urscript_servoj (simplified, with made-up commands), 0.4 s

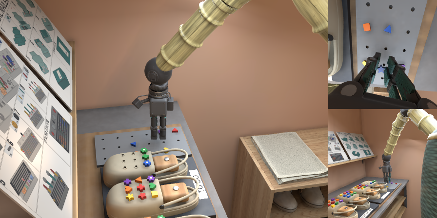R joints 139 12 -15 99 3 -38 -24, 736 -452 73, 0 0 -100, 5 -100 0, 21. Torso joints 606. Camera 657 692 870, 4 -85 -52, -100 -5 0
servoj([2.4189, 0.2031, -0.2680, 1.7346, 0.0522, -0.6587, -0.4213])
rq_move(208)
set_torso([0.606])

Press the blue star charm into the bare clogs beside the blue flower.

servoj([2.4839, 0.1008, -0.2351, 1.7183, 0.0951, -0.7631, -0.3211])
rq_move(221)
